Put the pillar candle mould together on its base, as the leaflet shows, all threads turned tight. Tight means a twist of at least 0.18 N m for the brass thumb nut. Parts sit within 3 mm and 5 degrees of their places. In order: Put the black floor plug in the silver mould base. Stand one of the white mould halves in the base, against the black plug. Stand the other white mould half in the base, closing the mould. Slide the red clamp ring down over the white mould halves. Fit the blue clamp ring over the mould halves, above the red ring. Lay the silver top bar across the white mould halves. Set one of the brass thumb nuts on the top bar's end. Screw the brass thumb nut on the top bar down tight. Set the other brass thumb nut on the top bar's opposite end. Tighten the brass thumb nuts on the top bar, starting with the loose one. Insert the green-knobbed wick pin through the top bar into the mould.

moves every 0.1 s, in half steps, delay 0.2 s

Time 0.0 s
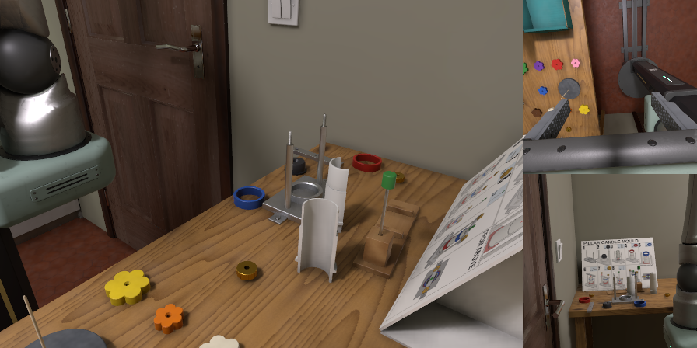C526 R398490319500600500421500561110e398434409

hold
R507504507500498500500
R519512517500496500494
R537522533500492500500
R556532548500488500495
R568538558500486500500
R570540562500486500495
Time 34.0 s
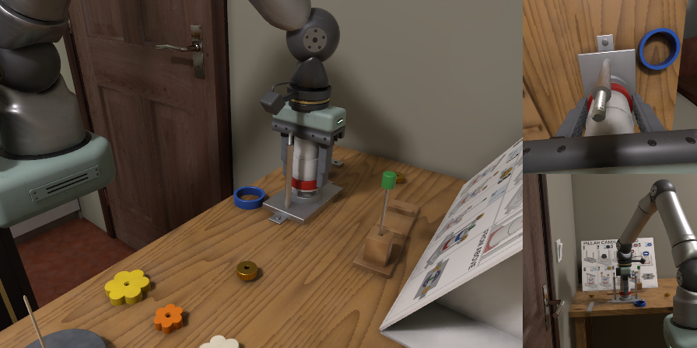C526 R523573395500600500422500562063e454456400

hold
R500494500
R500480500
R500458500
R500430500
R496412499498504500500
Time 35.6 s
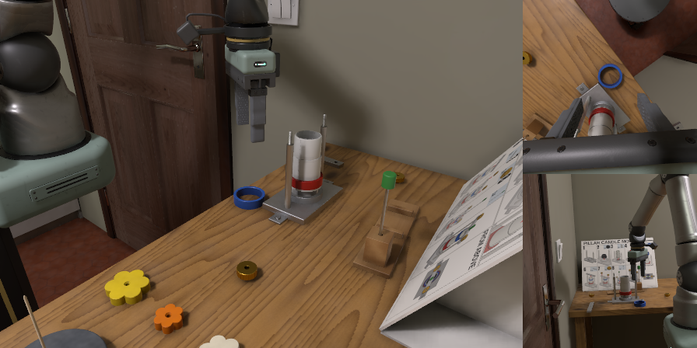C526 R499554395500600500470500595073e428439412

R500564500500500500500
R500538498
R500516500
hold
hold
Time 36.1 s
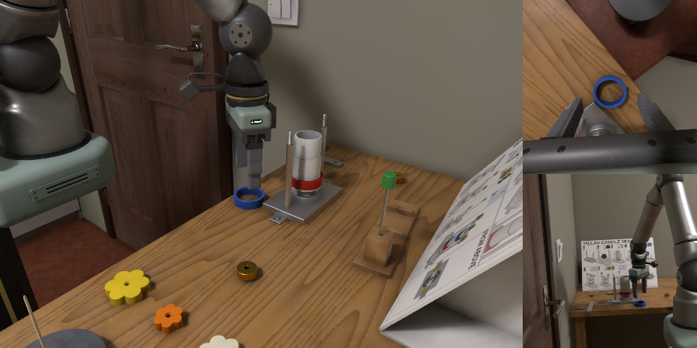C526 R498572395500600500472500596073e440445406

R500510500
R500522500
R500534500
R498540498
R500536498
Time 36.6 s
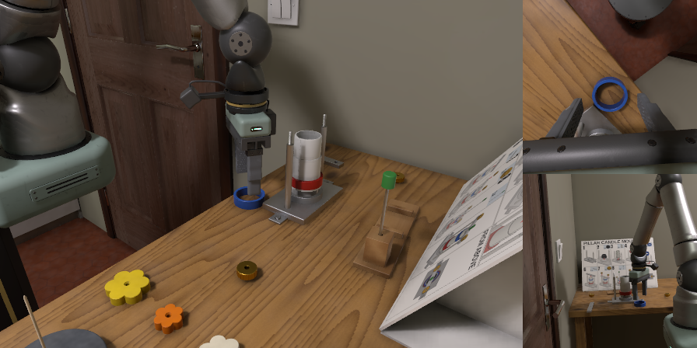C526 R498575395500600500472500596073e441446406

R500526500
R498514502
hold
hold
R502500500500500500471
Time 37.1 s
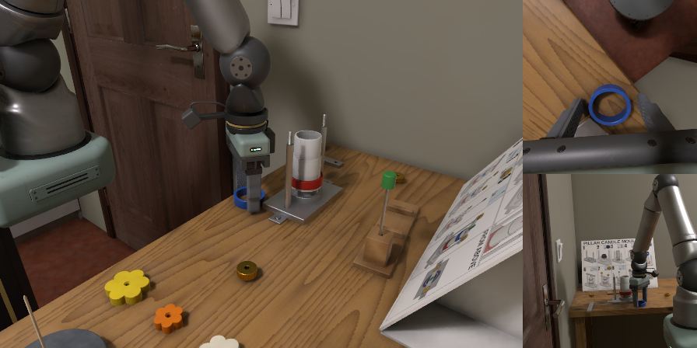C526 R498582395500600500472500596073e447450404

hold
R500500500
hold
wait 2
R500480500
R500456500
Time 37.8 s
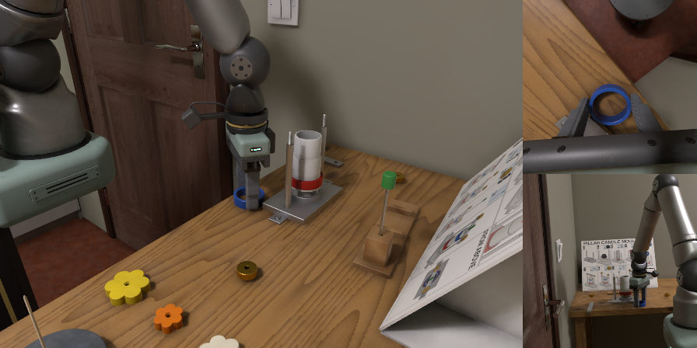C526 R498582395500600500472500596054e447450404

R500428502
R505408507500496500500
R515402522500490500500
R528408536500480500500
R548420535500466502500
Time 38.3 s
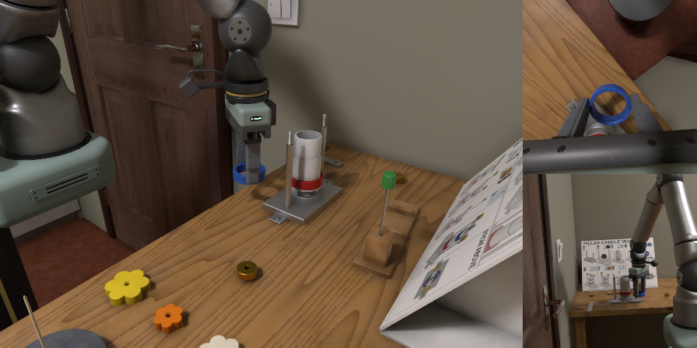C526 R498567396500600500470500595054e437443408

R566434522500454502500
R581462488500444500500
R583486463500442498500e552532458
R563504462502456500500
R537512476500474500500
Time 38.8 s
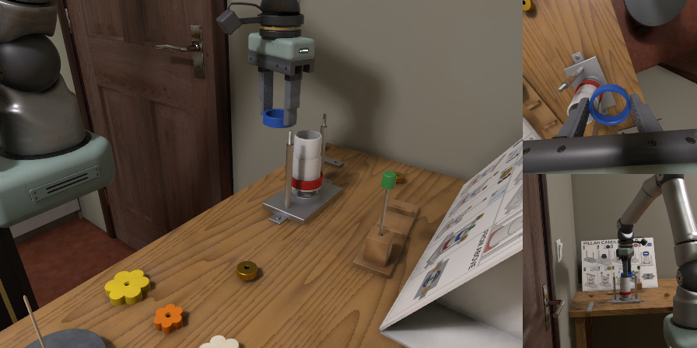C526 R513547401500600499438500578054e436443410

R515510492500488498500
hold
R500500500
R500500500
R500502500
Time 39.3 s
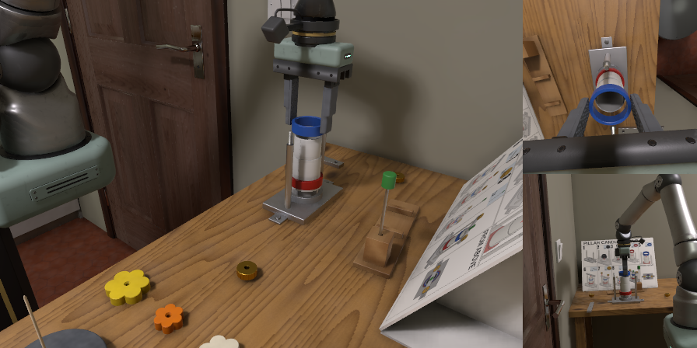C526 R523549395500600500421500562054e443448403

R500508500498500500500
R500514500
R500520500498500502500
R498524498
R500530500
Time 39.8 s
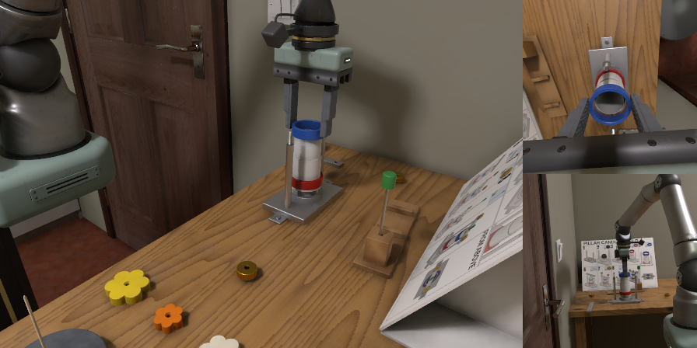C526 R523551395500600499421500562054e444448403

R500534500
R500530500
R500522500
R500512500
hold
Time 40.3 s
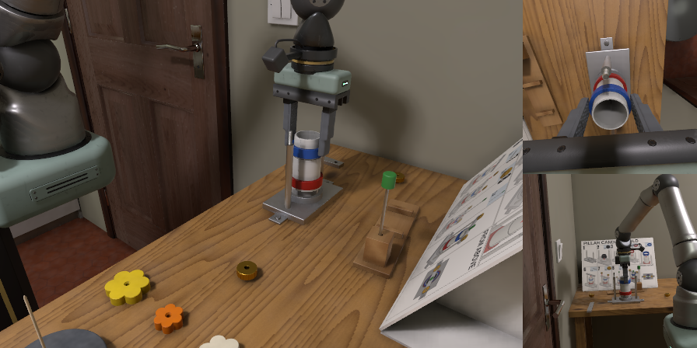C526 R523559395499600499421500562054e448451402

hold
R500500500
hold
hold
hold
R500500500500500500512
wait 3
R500494500
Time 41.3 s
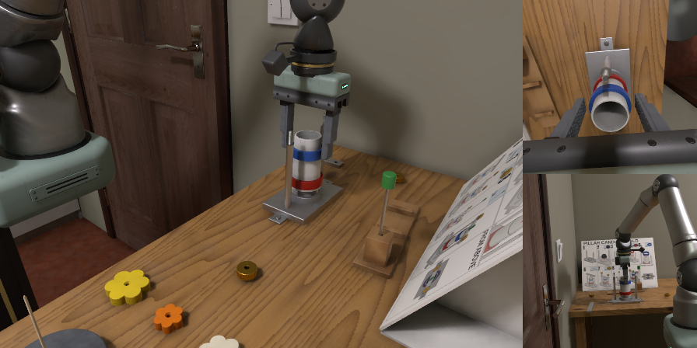C526 R523560395499600499421500562066e448451402

R500478500
R501456508500494500497
R506436523500480500500
R512430541500462500495
R515446556502446500500
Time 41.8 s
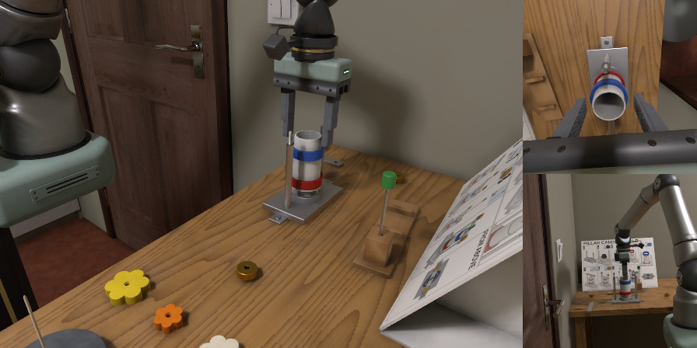C526 R523553397499600499419500559063e446449403

R516472566502438500496
R517504568500436502500
R519532568500434500495
R519556568502434500500
R517568568502436500495
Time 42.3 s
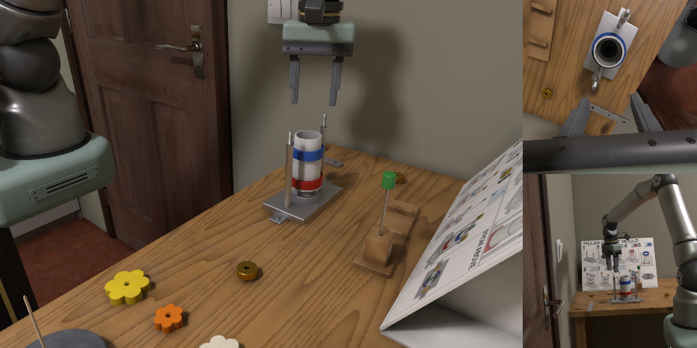C526 R528546415500600499400500501049e447449407

R517572568500436500500
R517572568500436500496e552542496
R516570566502436500500
R515562558502442498500
R511546545500458498500
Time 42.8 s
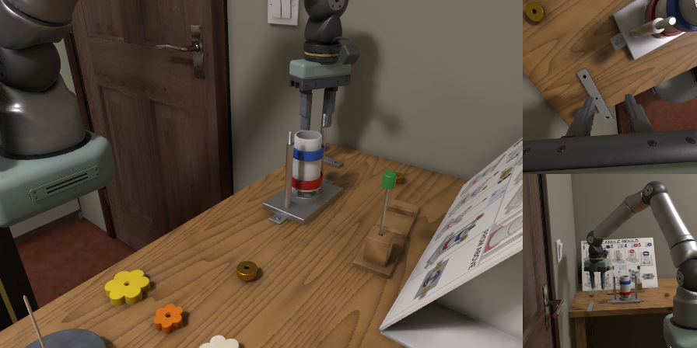C526 R533566434499600500419499442040e461460407

R507528529500474500500
R504512512
R500502502500498500497
hold
hold
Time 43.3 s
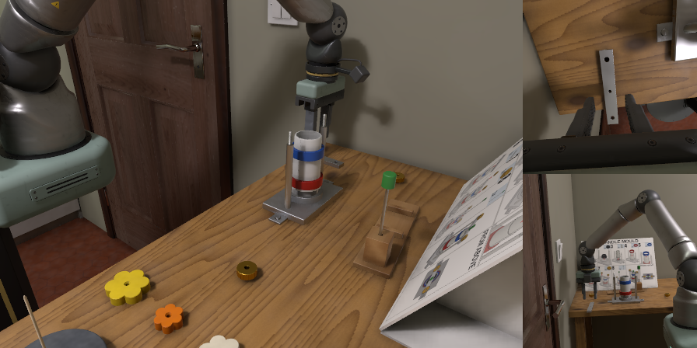C526 R534573441500600500434500425039e466465408

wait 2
R500512500
R500524500
R500534500
R500540500
R500536500
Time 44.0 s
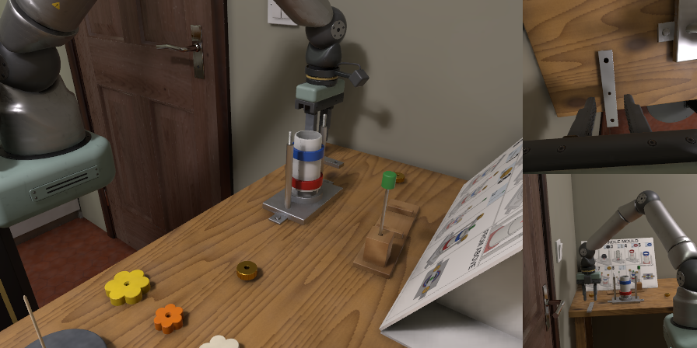C526 R534575441500600500433499425037e467466408

R500526500
R500514500
hold
hold
R500498500500500498472
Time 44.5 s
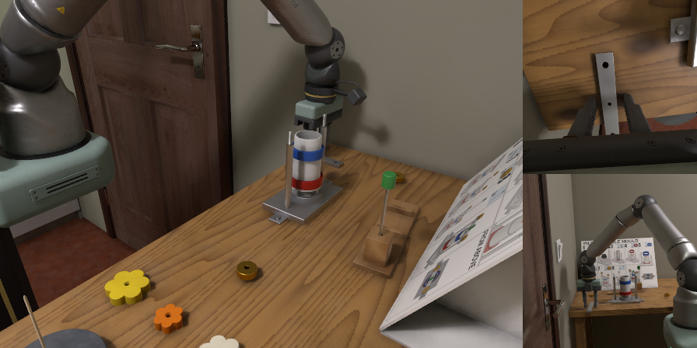C526 R534583441499600500433499425037e471470408

hold
hold
R500500500
hold
hold
R500480500
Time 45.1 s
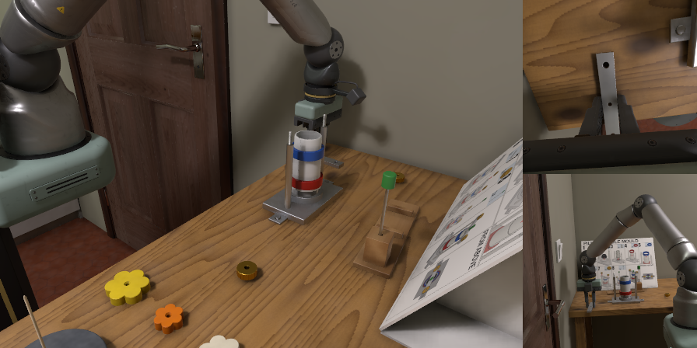C526 R534583441500600500433500425019e470469409

R495458497500504500500
R479440479502524500500
R459428460500544502500
R445424448500558502500
R439428447500564500500
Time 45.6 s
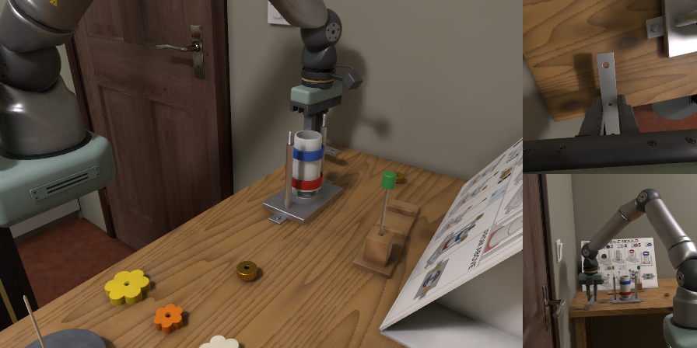C526 R531573438501600500424500435019e465464408

R439430443500566500500
R439430443500566502500
R445434442500566502500
R454438438498566502500
R483450430500566502500
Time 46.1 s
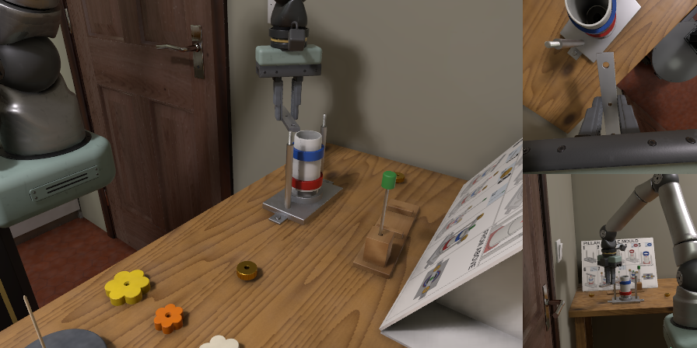C526 R513551421501600500400501497019e438443410

R518464422500566502500
R548482420500562502500e530518471
R561494426498552500500
R550504446498538498500
R532512469500522498500
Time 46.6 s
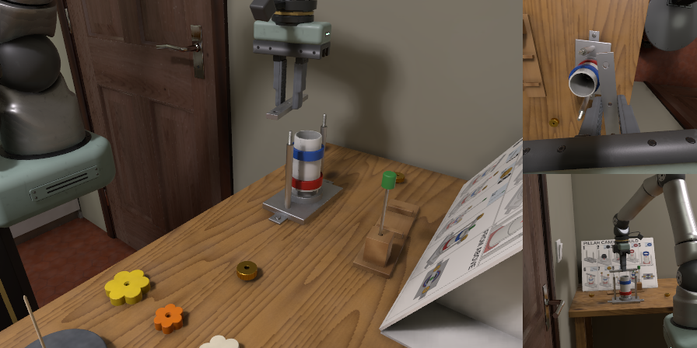C526 R517543402499600500413499550019e436443408

R514508486500510500500
hold
R498500502
hold
R500502500
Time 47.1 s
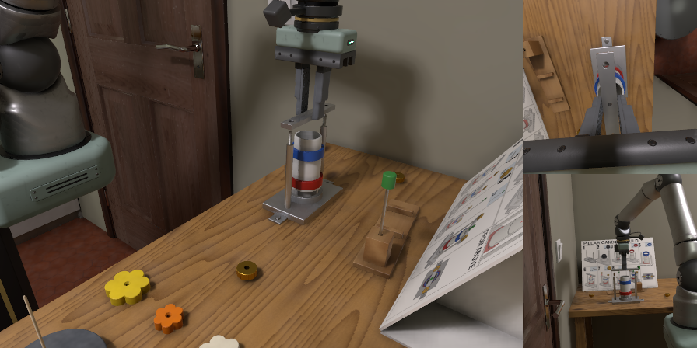C526 R523544396499600500422500562019e443447404

R500506502
R500512502
R500514500
R500514500
R500518500
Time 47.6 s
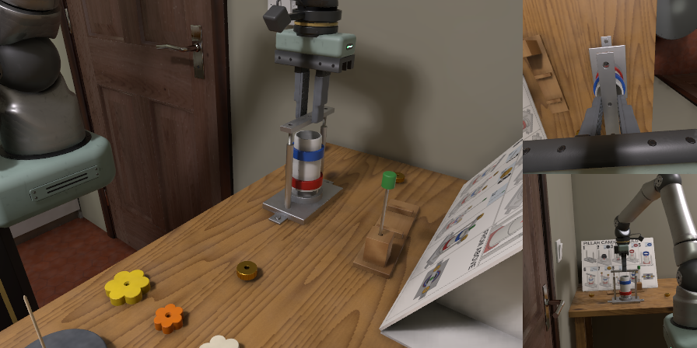C526 R523547396499600500422500562019e443447404

R500522500
R500520500
R500516500
R498510500
hold
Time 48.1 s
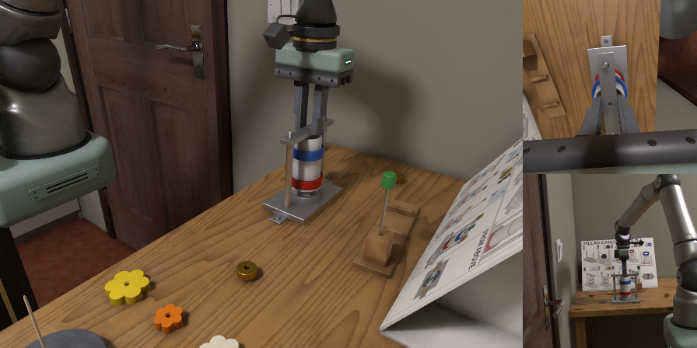C526 R523552396499600500422500562019e445449403

hold
R500500500
hold
hold
hold
R500500500500500500512
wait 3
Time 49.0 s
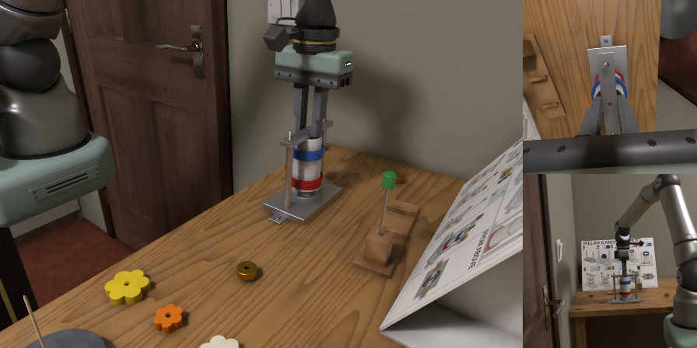C526 R523552396499600500422500562030e445449403

R500494498
R497478496
R491464483500498500503
R476458451500492500500
R462470421500488500500
R456500410500486500503
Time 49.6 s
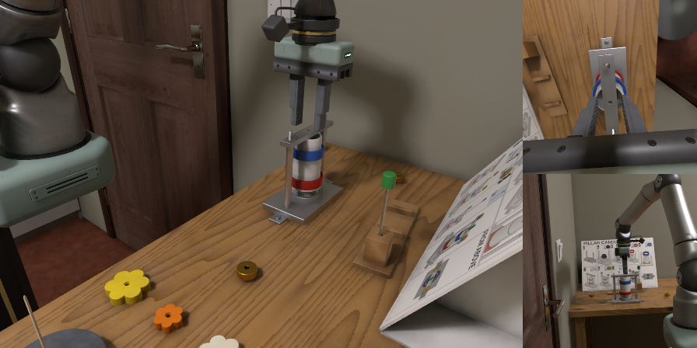C526 R522546393499600500421500561034e441446403

R458530411500486500505
R461554417500488500500
R462564423500488500500
R462568425500488500500
R462568425500488498504
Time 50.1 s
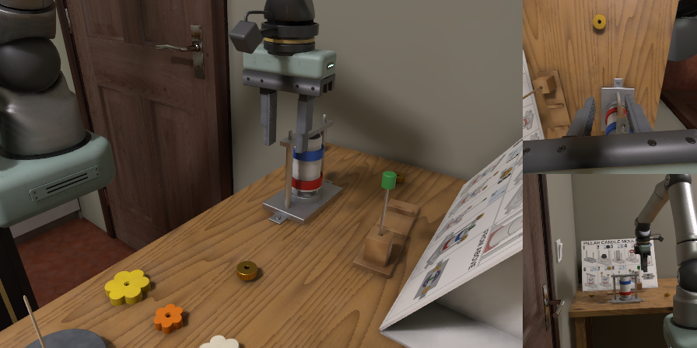C526 R511550371500600500414500552039e437447396

R462568425500490498500e502528445
R467560432500490500500e502528447
R476546449500492500500e502522461
R487528470498496500500e501514478
R494512487498498500500e501506492
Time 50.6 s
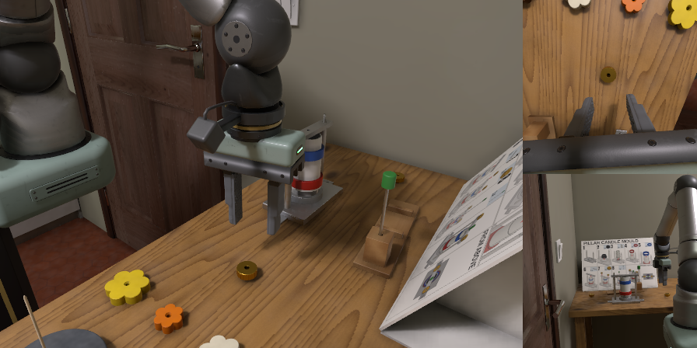C526 R500570350500600501409500541043e438454380

hold
hold
hold
R500510502
R500522502
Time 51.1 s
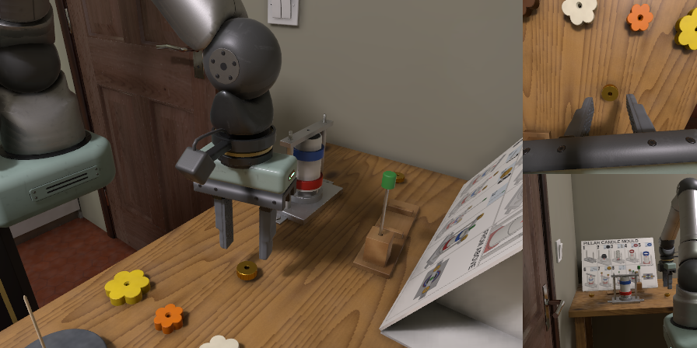C526 R499572347500600500408500540043e438455379

R500534502
R500540502
R500536502
R500526500
R500512500
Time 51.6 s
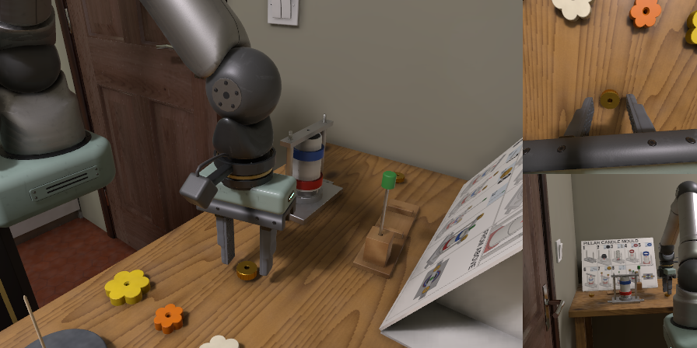C526 R499581348500600500408500540043e442459377

hold
hold
R500500500500500500472
hold
hold
hold
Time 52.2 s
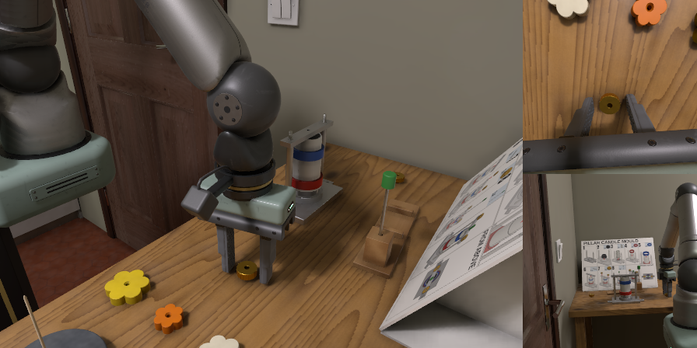C526 R499583347500600500408500540029e443460376

hold
hold
R500480500
R501458504500496500500
R510436523500476500500
R519420546500456500500
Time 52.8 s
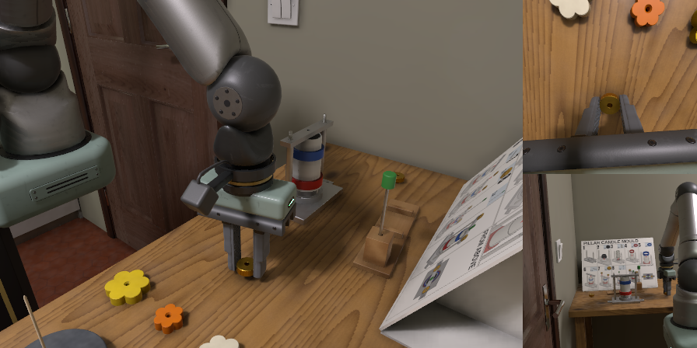C526 R499580348500600500408500539025e442459377

R523414559500444500500
R526416565500436500500
R528420566500434500500
R529420568502434500500
R528428566502434500500
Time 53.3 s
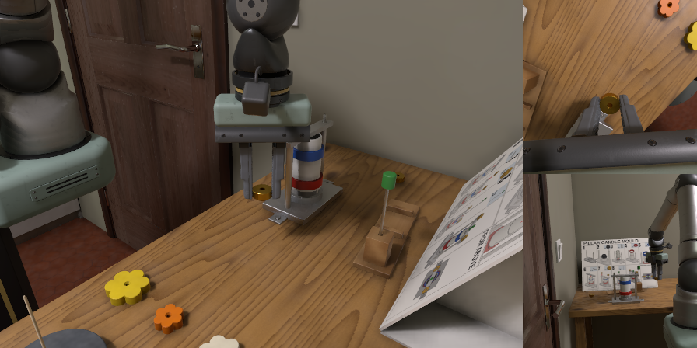C526 R506556364500600499401500486025e433448388

R528442566500434500500
R526464567500436500500
R526484563500440500500
R521502545500454500500e511508492
R512512528500472500500
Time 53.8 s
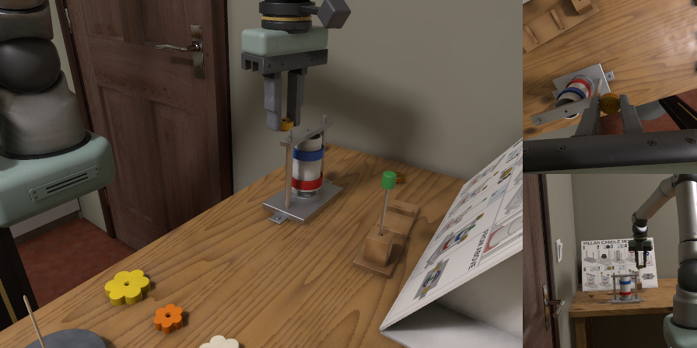C526 R513542382500600500428500430025e432445393

R504508512500488500500
hold
hold
hold
hold
R500508498
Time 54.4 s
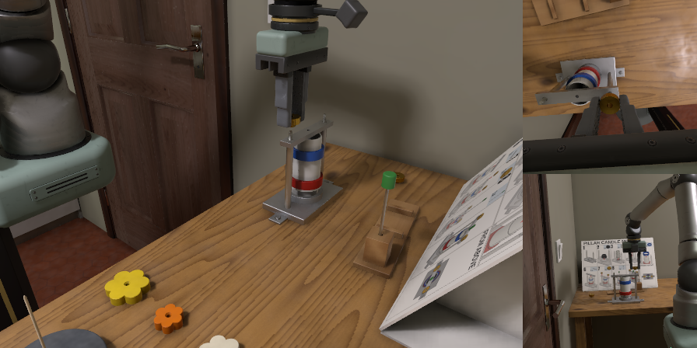C526 R515544386500600499438500422025e433446392

R500514498
R502516500
R500514500
R500514500
R500514500
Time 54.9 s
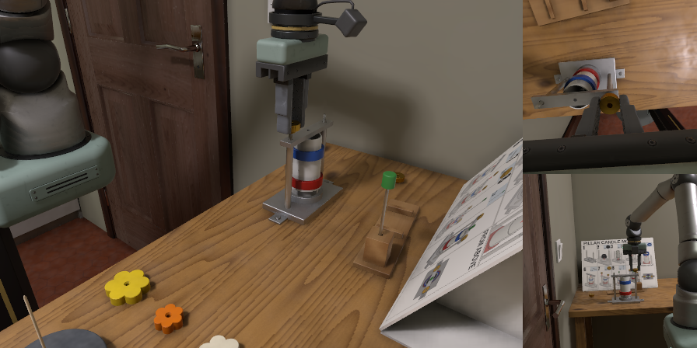C526 R515547386500600500438500422025e434447391

hold
hold
R500506498502546500500
R500506498502592500500
R500504498500608500500
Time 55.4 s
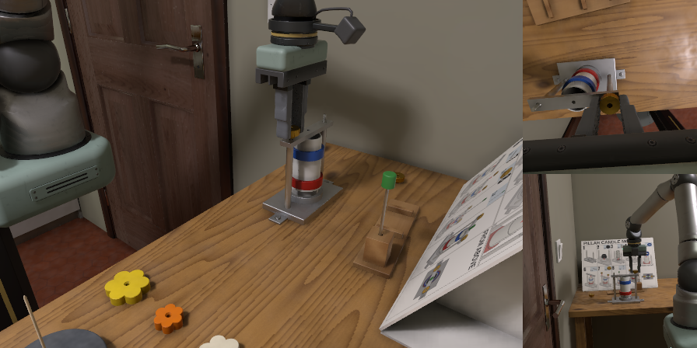C526 R515548386501600500427500431025e435447392

R500504498500610500500
R500504498500610502500
R500504498500610502500
R500504498500610500500
R500504498500612500500e507498517
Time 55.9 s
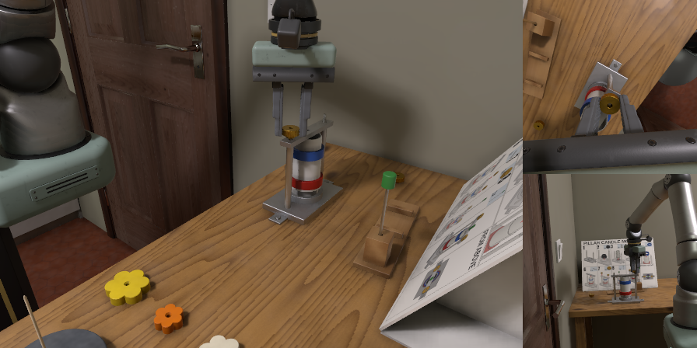C526 R515548386500600500401500517025e437446398

R500504498500612500500
R500504498500610500500
R500504498500610500500
R500504498500610500500
R500504498500610500500
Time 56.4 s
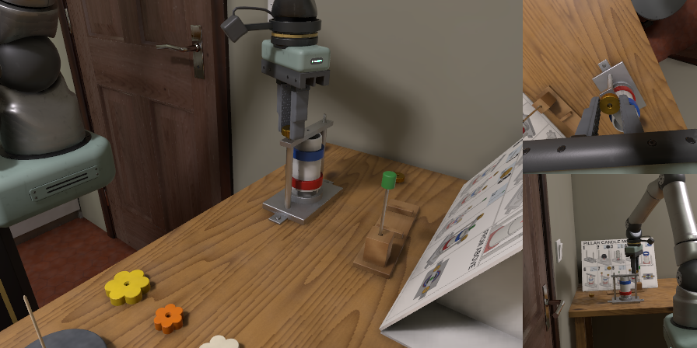C526 R515548386500600500465500594025e439445404

R500504498500610500500
R500504498500610500500e506500513
R500504498500610500500
R500504500500612500500
R500504500500612500500
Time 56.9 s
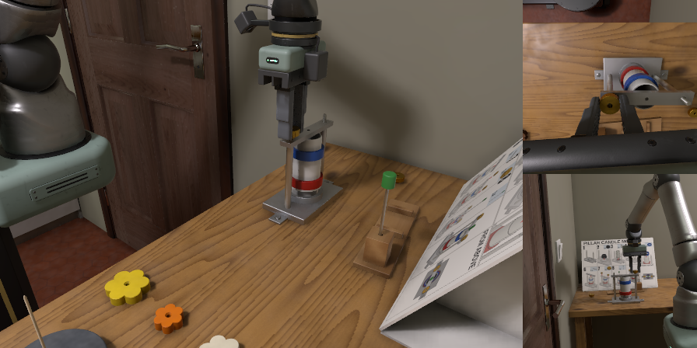C526 R515548386500600500571500570025e441445410

R500504500500610500500
R500504500500610500500
R500504500500610498500
R500504500500610498500e506502515
R500504500500610500500
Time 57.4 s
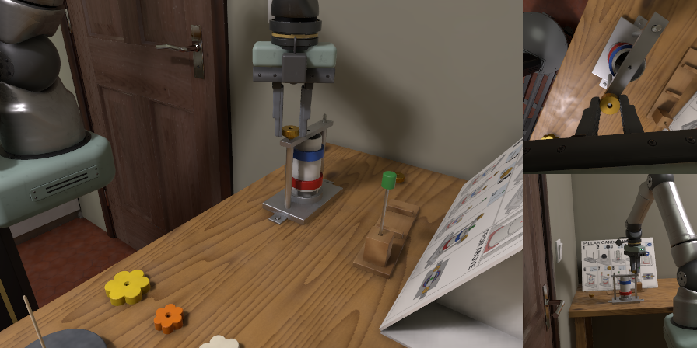C526 R515549386500600500599500483025e443445415

R500504500500610500500
R500502500500610500500
R500504500500596500510
R500504500500518500509
R500504498500434500500
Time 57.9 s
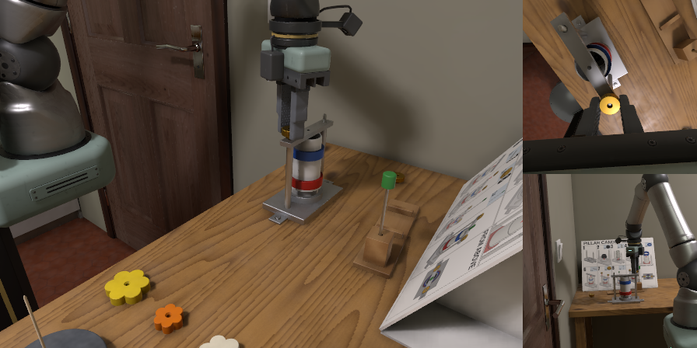C526 R515549386500600500537500407025e445445421

R500500498500398500500e490496473
R500498500500392500500
R502498500500392500500
R500500502500392500500
R500500500500392500500
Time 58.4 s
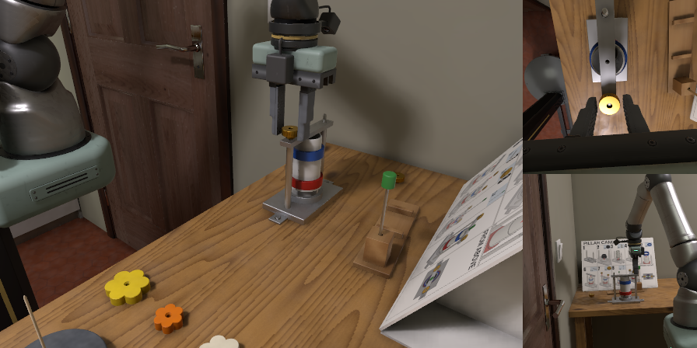C526 R515549385500600500587500450034e444445418

R500500500500392500500
R500500500500392500500
R500500500500392500500
R500500500500392500500e492500473
R500500500500390502500
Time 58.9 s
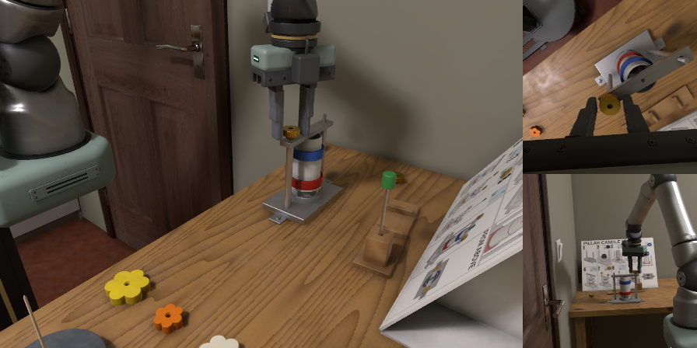C526 R515549386500600499587500550034e442445413

R500500498500392502500
R500500500500392500500
R500500500500392500500
R500500500500392500500
R500502500500392500500
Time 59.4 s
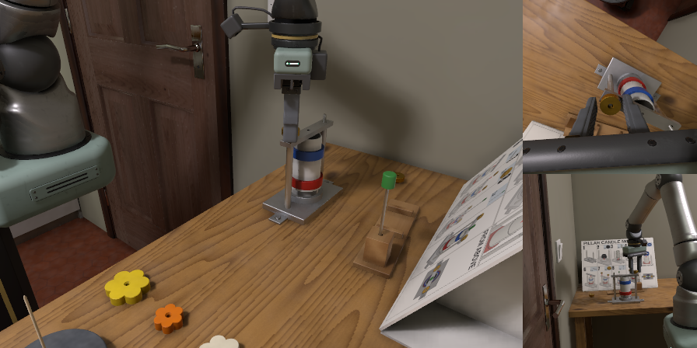C526 R515549386500600500500500600034e440445407

R498500500500390500500
R500500502500392500500e492504473
R500500500500392500500
R500500498500392500500
R500500500500392500500
